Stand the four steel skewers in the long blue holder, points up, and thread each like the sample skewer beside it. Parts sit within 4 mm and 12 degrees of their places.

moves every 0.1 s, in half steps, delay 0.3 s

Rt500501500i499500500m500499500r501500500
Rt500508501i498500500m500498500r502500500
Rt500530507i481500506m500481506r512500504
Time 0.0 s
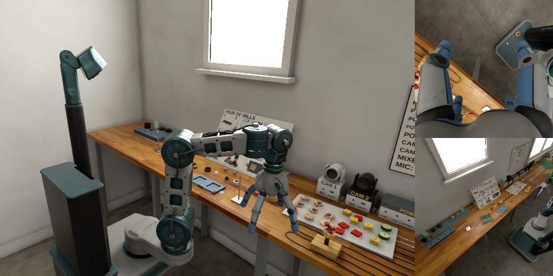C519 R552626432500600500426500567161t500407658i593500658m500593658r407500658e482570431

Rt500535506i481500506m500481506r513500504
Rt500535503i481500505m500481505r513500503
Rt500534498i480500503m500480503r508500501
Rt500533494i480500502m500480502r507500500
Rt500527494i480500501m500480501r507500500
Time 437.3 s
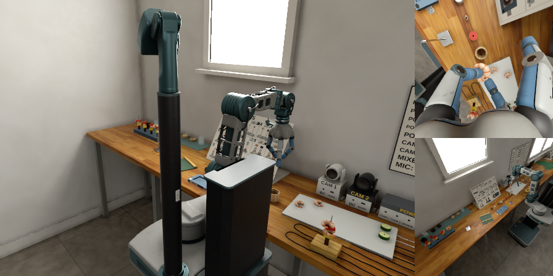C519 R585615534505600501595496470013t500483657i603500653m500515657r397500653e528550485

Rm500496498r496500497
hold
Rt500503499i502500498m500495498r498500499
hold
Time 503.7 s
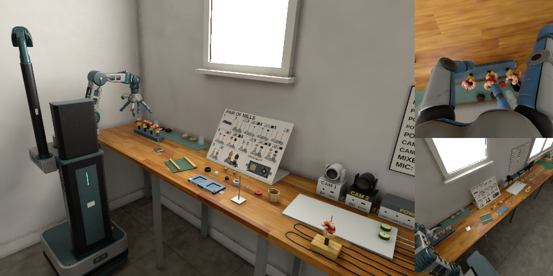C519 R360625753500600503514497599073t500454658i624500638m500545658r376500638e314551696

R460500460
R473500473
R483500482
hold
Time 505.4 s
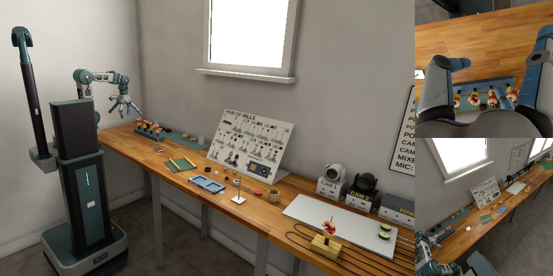C519 R347625739499600503514497599080t500451657i624500638m500550657r376500638e302549682

done
